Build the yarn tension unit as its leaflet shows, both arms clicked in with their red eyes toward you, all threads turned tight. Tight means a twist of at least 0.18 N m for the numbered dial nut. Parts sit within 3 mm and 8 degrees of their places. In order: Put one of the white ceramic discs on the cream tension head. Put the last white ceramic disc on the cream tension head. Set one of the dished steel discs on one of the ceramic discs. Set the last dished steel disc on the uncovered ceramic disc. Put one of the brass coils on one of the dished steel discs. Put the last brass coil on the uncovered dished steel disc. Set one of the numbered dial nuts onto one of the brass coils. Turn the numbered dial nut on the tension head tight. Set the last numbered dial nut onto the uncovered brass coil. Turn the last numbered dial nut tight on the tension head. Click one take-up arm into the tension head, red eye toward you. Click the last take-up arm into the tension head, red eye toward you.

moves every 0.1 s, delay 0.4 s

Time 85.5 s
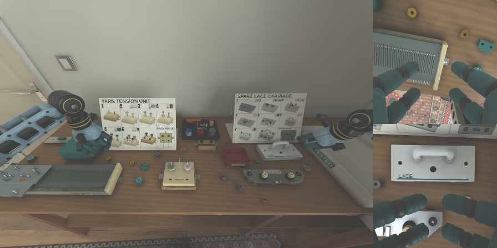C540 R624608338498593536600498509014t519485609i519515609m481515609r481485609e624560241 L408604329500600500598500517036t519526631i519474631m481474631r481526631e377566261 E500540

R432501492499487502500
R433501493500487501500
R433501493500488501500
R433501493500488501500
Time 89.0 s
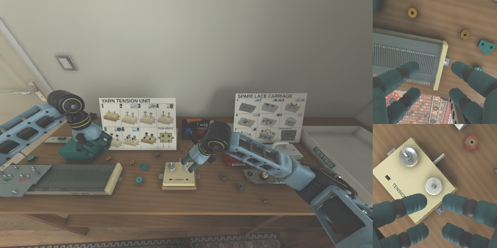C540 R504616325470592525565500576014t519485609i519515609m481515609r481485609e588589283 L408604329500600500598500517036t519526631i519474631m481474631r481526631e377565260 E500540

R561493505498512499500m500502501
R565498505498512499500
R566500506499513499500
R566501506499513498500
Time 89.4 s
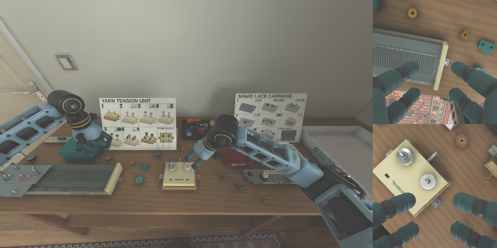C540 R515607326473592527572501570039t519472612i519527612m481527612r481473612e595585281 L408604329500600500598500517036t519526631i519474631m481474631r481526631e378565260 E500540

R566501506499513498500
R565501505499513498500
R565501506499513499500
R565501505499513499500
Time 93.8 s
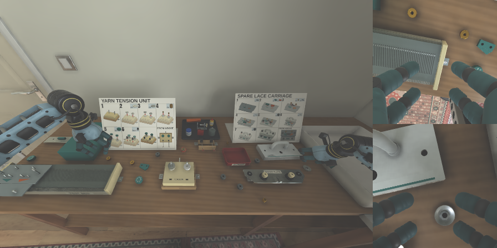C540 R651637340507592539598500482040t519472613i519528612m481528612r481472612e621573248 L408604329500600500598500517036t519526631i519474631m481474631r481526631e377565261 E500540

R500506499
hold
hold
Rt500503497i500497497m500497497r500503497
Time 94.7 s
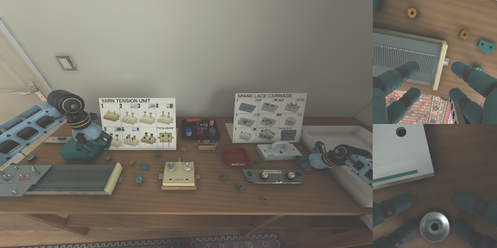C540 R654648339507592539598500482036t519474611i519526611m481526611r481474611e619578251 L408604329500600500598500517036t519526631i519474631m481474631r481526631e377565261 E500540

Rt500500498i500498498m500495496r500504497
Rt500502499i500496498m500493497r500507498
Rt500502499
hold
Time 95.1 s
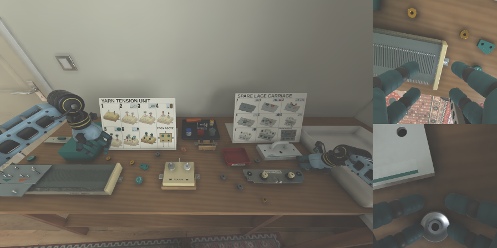C540 R654648339507592539598500482017t519484609i519516609m481521610r481480609e619578251 L408604329500600500598500517036t519526631i519474631m481474631r481526631e377566261 E500540

Rt500501499i500498499m500494497r500506497
Rm500493497r500507497
Rt500502499i500498498m500492496r500507496
Rr500508496
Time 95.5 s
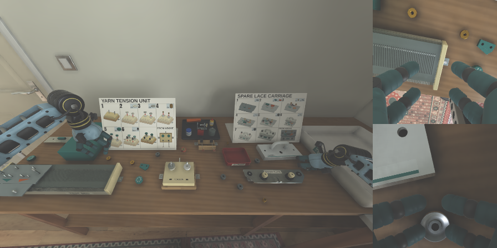C540 R654648339507592538598500482011t519486607i519512607m481518609r481482609e619578251 L408604329500600500598500517036t519526631i519474631m481474631r481526631e377566261 E500540

Ri500498498m500491495r500509495
Rt500501499i500498499m500490495
Rt500502499i500498499r500510494
Rm500490494
Rt500501500i500499500m500490495r500509495
R500501499t500497503i500506504m500496500r500503500
R500491499i500506505
R500479499m500495500r500504500
R501464500r500505499
R500457499m500495499
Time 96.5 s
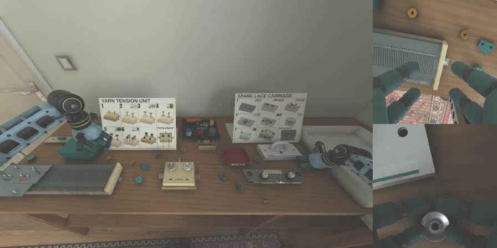C540 R654648339507592538598500482006t519488606i519510605m481518609r481482609e619578251 L408604329500600500598500517036t519526631i519474631m481474631r481526631e377566261 E500540

R500466499m500494498r500506498
hold
R500495499m500493497r500507497
Rm500493496r500507496
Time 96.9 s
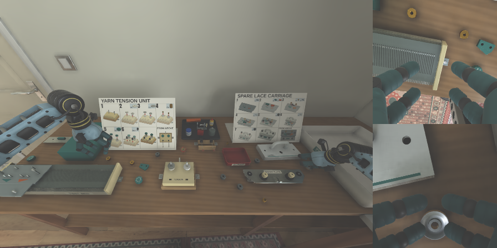C540 R654640339507592539598500482013t519486609i519515609m481518611r481482611e621573248 L408604329500600500598500517036t519526631i519474631m481474631r481526631e377565261 E500540

Rm500492495r500508495
hold
Rm500492494
R499494499m500491493r500509494
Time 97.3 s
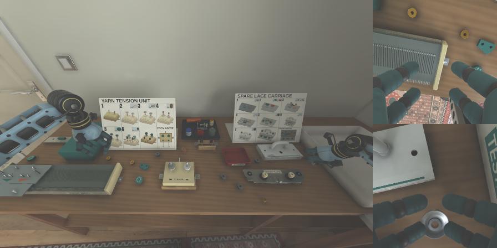C540 R654634339507592539598500482013t519485609i519515609m481518612r481482611e622571247 L408604329500600500598500517036t519526631i519474631m481474631r481526631e377565261 E500540

R499484499
R499468499m500490493r500510493
R498453499500499500500m500490492r500510492
R491445498499497500500r500511492
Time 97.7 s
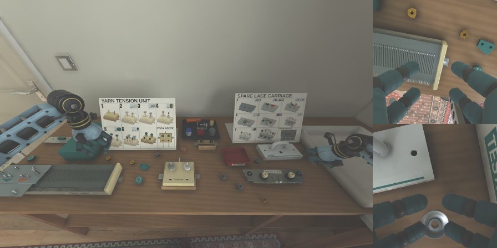C540 R654633339507592539598500482013t519485609i519515609m481518611r481482611e622571247 L408604329500600500598500517036t519526631i519474631m481474631r481526631e377565261 E500540

R478445497498493500500m500489492r500511492
R462455495498489500500m500489492r500512491
R448470494498487500500m500488492
R438485493498487500500
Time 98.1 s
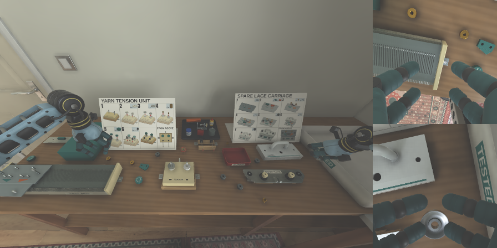C540 R652617339506592538599500484013t519485609i519515609m481518610r481482611e623566246 L408604329500600500598500517036t519526631i519474631m481474631r481526631e377565261 E500540

R433495493498487500500m500488491r500513490
R432499493498487501500m500487491
R432501493498487501500r500514489
R431501493498487501500m500486490
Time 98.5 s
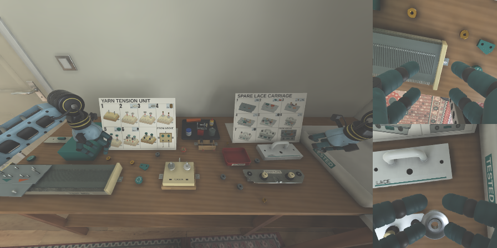C540 R638607338503593537600499496013t519485609i519515609m481518610r481482611e624560241 L408604329500600500598500517036t519526631i519474631m481474631r481526631e377565261 E500540

R431501492499486501500
R431501492499486501500m500485489r500515488
R432501492499486502500
R432501493499487502500
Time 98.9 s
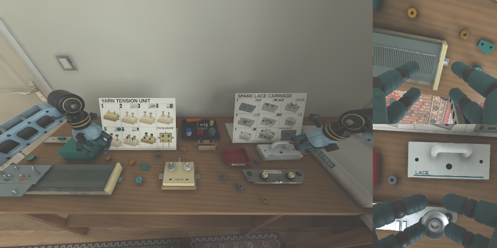C540 R614607335498594535599498511013t519485609i519515609m481518610r481482610e625559240 L408604329500600500598500517036t519526631i519474631m481474631r481526631e377566261 E500540

R432501493500487501500m500484488r500516487
R432501493500487501500e490522528
R432501493500487501500r500516486
R432501493500487501500m500483488r500517486
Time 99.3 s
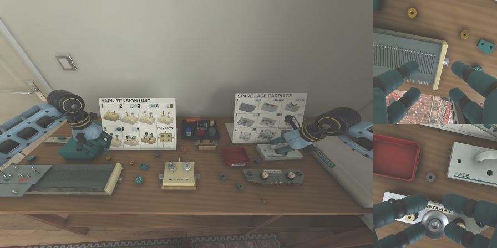C540 R591607333492594533596499527013t519485609i519515609m481518610r481482610e624563244 L408604329500600500598500517036t519526631i519474631m481474631r481526631e377565261 E500540

R432501493500487501500m500483487
R433500493500487501500m500482487r500518486
R433500493501487502500m500482486r500518485
R433501492501487502500
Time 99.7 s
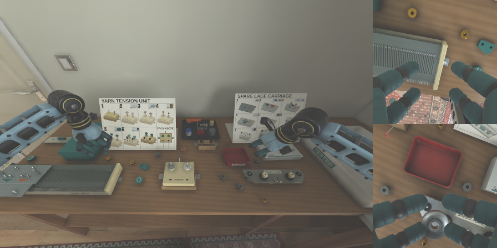C540 R568607331486594531591499541013t519485609i519515609m481518610r481482610e620572253 L408604329500600500598500517036t519526631i519474631m481474631r481526631e377566261 E500540

R433501492501487502500m500481485r500518484
R433501492501487501500r500519484
R433502493501487501500
R435506493502487501500m500480484r500519483
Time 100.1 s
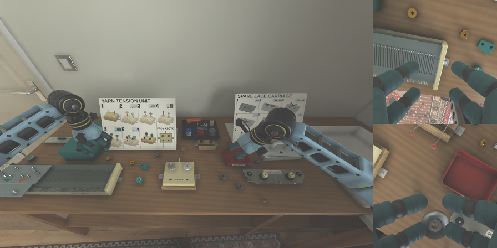C540 R541607328480594529583500556013t519485609i519515609m481518610r481482610e611580266 L408604329500600500598500517036t519526631i519474631m481474631r481526631e377566261 E500540

R438512493502487502500r500520483
R446518493502488502500m500480483r500520482
R457522494502490502500m500479483
R472519496r500521482
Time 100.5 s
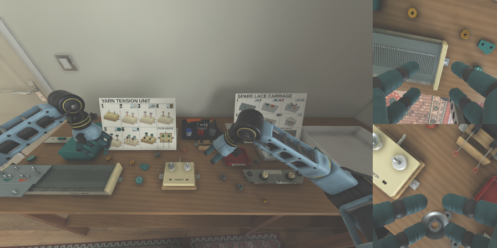C540 R518608326475593527573500568013t519485609i519515609m481518610r481482610e598585279 L408604329500600500598500517036t519526631i519474631m481474631r481526631e377566260 E500540

R486512498501497501500m500479482r500521481
Rm500478482
Rm500478481
Rr500522480
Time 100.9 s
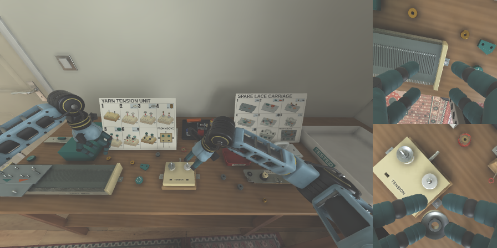C540 R505614324472592525565499576013t519485609i519515609m481518610r481482610e588589284 L408604329500600500598500517036t519526631i519474631m481474631r481526631e378565260 E500540

hold
Rm500477480r500522479
Rr500523479
R503501498m500477479
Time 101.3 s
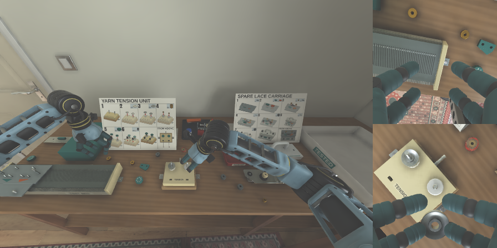C540 R503615325471592525565500576013t519485609i519515609m481518610r481482610e587589284 L408604329500600500598500517036t519526631i519474631m481474631r481526631e377566260 E500540

Rm500476479r500523478
Rm500476478
Rr500524478
Rm500475477r500524477
hold
R500501500
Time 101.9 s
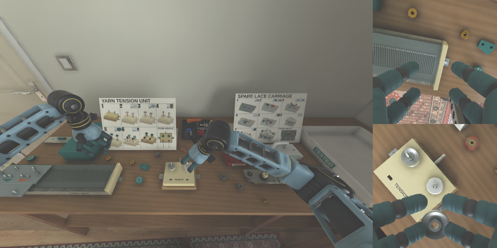C540 R504615324471592525565500576013t519485609i519515609m481518610r481482610e588589284 L408604329500600500598500517036t519526631i519474631m481474631r481526631e377566260 E500540

R495505505m500475476r500525476
R488509511
R481515517
R477519519
R481521516
R488519509
R496515504
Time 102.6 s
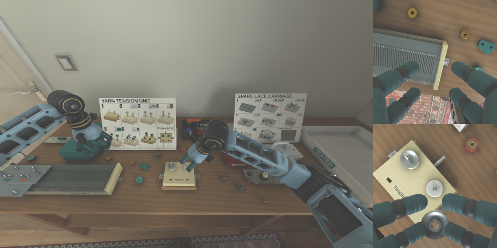C540 R500618328471592525565500576013t519485609i519515609m481518610r481482610e584590286 L408604329500600500598500517036t519526631i519474631m481474631r481526631e377566261 E500540

R500511501
R501509499
R501508499
R500510499
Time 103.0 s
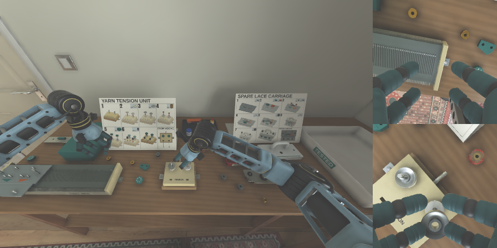C540 R495623332471592525565500576013t519485609i519515609m481518610r481482610e579591287 L408604329500600500598500517036t519526631i519474631m481474631r481526631e378565260 E500540

R501512499
R501515499
R501517499
R501517499
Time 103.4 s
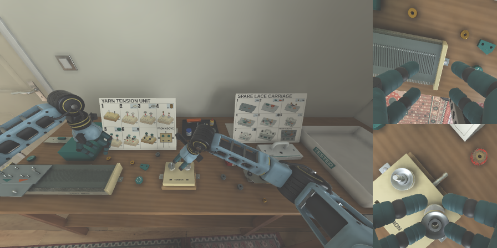C540 R495627332471592525565500576013t519485609i519515609m481518610r481482610e579592286 L408604329500600500598500517036t519526631i519474631m481474631r481526631e377565260 E500540

R501514499
hold
hold
hold
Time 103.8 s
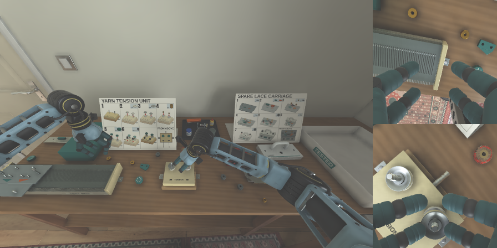C540 R495632332471592525565500576013t519485609i519515609m481518610r481482610e579594285 L408604329500600500598500517036t519526631i519474631m481474631r481526631e377566260 E500540

R501501499
hold
Rt500494500i500505500m500479478r500521478
Rt500486503i500513503m500484485r500516485
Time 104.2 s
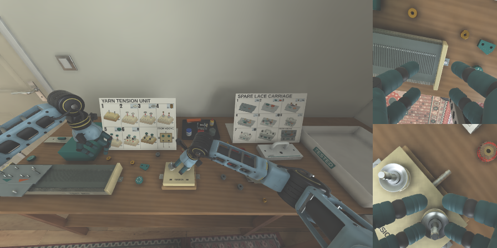C540 R495634332471592525565500576013t519485609i519515609m481518610r481482610e579594285 L408604329500600500598500517036t519526631i519474631m481474631r481526631e377565260 E500540

Rt500488504m500486487r500514487
Rm500487488r500513488
Ri500504501m500488489r500511490
Rt500499500m500490491r500510491
Rm500491493r500508493
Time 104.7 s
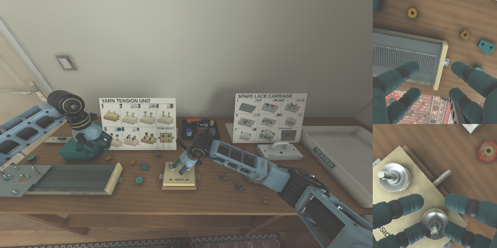C540 R495634332471592525565500576030t519476610i519522611m481518610r481482609e579595285 L408604329500600500598500517036t519526631i519474631m481474631r481526631e377566260 E500540

Rm500493494r500507494
Rm500495496r500505496
Rm500497497r500504497
Rm500498499r500502499
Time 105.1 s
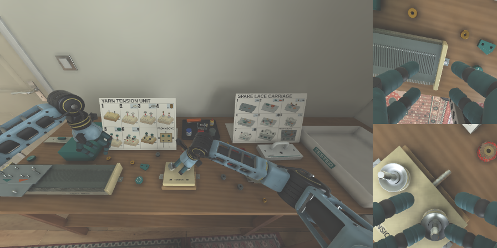C540 R495634332471592525565500576040t519472612i519528612m481518608r481482608e579595284 L408604329500600500598500517036t519526631i519474631m481474631r481526631e378565260 E500540

Rm500501500r500501500
Rm500502501r500498501
Rm500504502r500496502
Rm500507504r500492504
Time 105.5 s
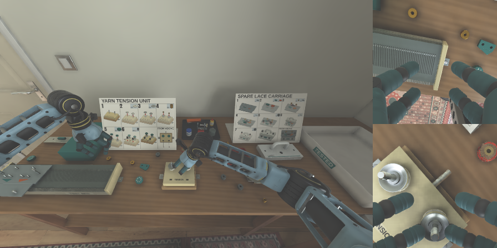C540 R495634332471592525565500576040t519472612i519528612m481518607r481482607e579595284 L408604329500600500598500517036t519526631i519474631m481474631r481526631e378565260 E500540

Rm500508504r500492504
Rr500494503
hold
R501500499
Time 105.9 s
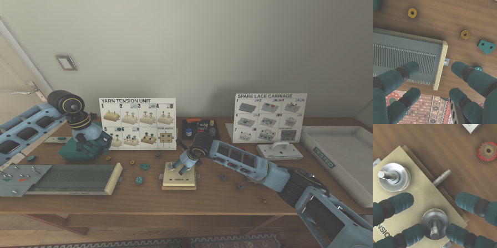C540 R495634332471592525565500576040t519472612i519528612m481522609r481478609e579595285 L408604329500600500598500517036t519526631i519474631m481474631r481526631e377565260 E500540

R501494499r500499500
R501487499
R501473499e498492506
R501462499
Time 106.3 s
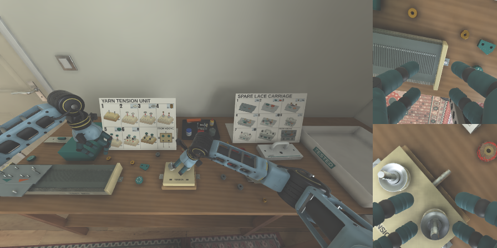C540 R495634332471592525565500576040t519472612i519528612m481527612r481473612e579595285 L408604329500600500598500517036t519526631i519474631m481474631r481526631e377566260 E500540

R501456499
R500458499
R500471500
R500485500
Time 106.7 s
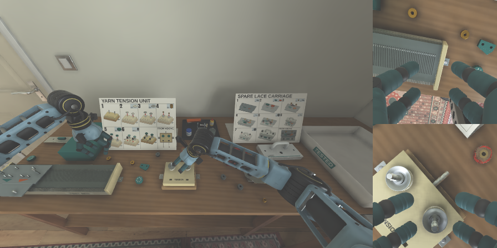C540 R495624332471592526565500576040t519472612i519528612m481527612r481472612e579592286 L408604329500600500598500517036t519526631i519474631m481474631r481526631e377565260 E500540

R501496499
hold
hold
hold
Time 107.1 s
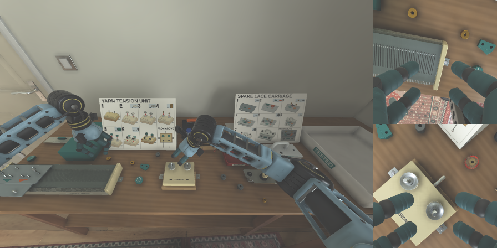C540 R495615332471592525565500576040t519472612i519528612m481527612r481472612e578588289 L408604329500600500598500517036t519526631i519474631m481474631r481526631e378565260 E500540

Rt500496505i500504505m500505505r500496505
Rt500485514i500516514m500516514r500484514
Rt500472518i500529518m500529518r500471518
Rt500469512i500532513m500532513r500468513
Rt500481505m500522506r500478506
Rt500490500i500512501m500512501r500488501
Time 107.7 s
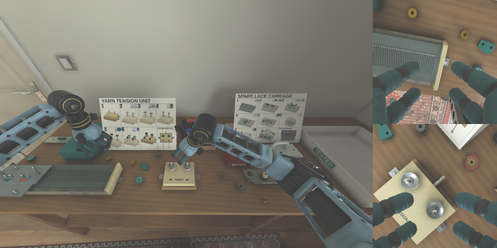C540 R495615332471592525565500576045t519469616i519530615m481530615r481470615e578588289 L408604329500600500598500517036t519526631i519474631m481474631r481526631e377565260 E500540

Ri500505500m500505500
hold
R501499499t500504500i500495500m500494500r500505500
R503492501498505500500t500513500i500488500m500487500r500512500
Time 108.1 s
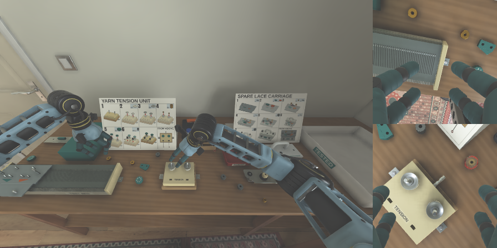C540 R495615332471592525565500576110t519437631i519563631m481563631r481437631e578588289 L408604329500600500598500517036t519526631i519474631m481474631r481526631e377565260 E500540

R507483503497512499500i500488500m500488500r500512500
R519479511495521498500t500511500i500489500m500489500r500511500
R532481520493529497500t500512500i500489500m500489500r500511500
R544488528493535497500t500512500i500488500m500488500r500511500
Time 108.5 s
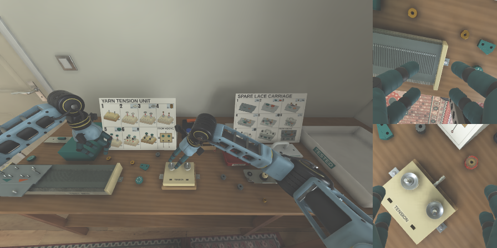C540 R495614332471592525566500575105t519440631i519561631m481560631r481439631e578588289 L408604329500600500598500517036t519526631i519474631m481474631r481526631e377565260 E500540

R550494532493539496500t500512500i500489500m500489500r500511500e503491503
R553498533495540496500t500512500i500489500m500489500r500511500
R553500533497541495500t500512500i500488500m500488500r500511500
R553501534499541495500t500512500i500488500m500488500r500511500e506482505
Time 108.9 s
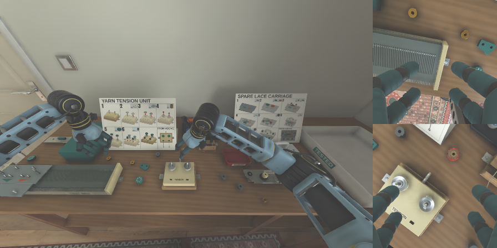C540 R506607340483595526588503547071t519458631i519545631m481544631r481455631e578584291 L408604329500600500598500517036t519526631i519474631m481474631r481526631e378565260 E500540

R553501534500541495500t500512500i500488500m500488500r500512500e505480505
R554501535502541495500t500505500i500488500m500488500r500512500
R554500534504541495500t500505500i500494500m500494500r500506500
R554503534506541495500t500502500i500494500m500495500r500506500
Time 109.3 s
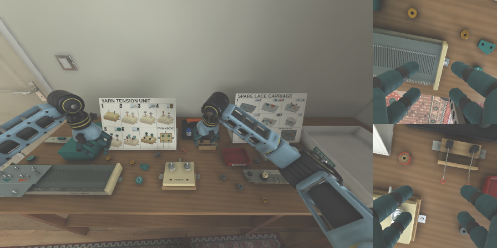C540 R522607350498597525600500507047t519471631i519533631m481533631r481466631e580581292 L408604329500600500598500517036t519526631i519474631m481474631r481526631e377565260 E500540

R553506533507540495500t500505499i500494498m500494498r500507498
R550515532509540494500t500501500i500498500m500498500r500503500e492488506
R546525529510539494500r500501500
R539537525511534494500
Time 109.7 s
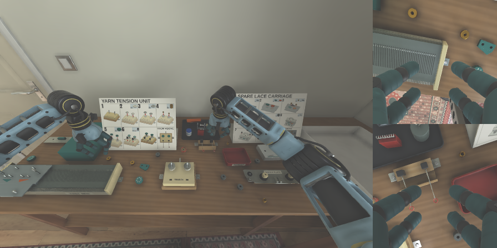C540 R540607363516596524591496459029t519478631i519523631m481523631r481476632e580576293 L408604329500600500598500517036t519526631i519474631m481474631r481526631e377565260 E500540

R532545519510527495500t500499500
R523545513507517497500
R516539509
R510525505
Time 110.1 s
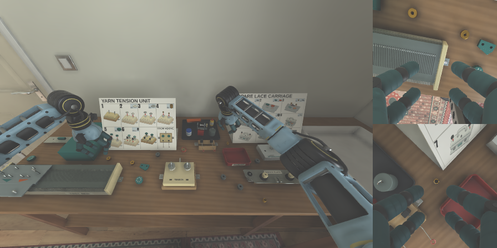C540 R556614373532592522562497422026t519480631i519521631m481521631r481479631e577574295 L408604329500600500598500517036t519526631i519474631m481474631r481526631e377565260 E500540

R505513502
hold
hold
hold
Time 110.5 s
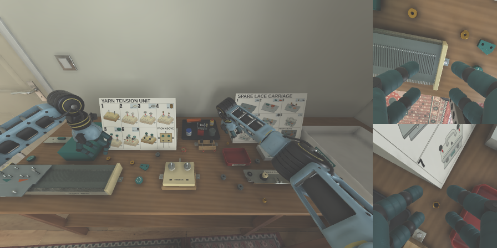C540 R563628377538590521550500413027t519479631i519521631m481521631r481479631e573577295 L408604329500600500598500517036t519526631i519474631m481474631r481526631e377565260 E500540

R502512498
R503522498500499499500
R503532498
R503535498
R502532498
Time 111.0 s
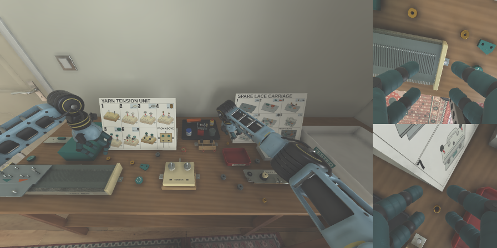C540 R563628378538590522550500413027t519479631i519521631m481521631r481479631e573578295 L408604329500600500598500517036t519526631i519474631m481474631r481526631e377565260 E500540

R501524498
R501515498
hold
hold
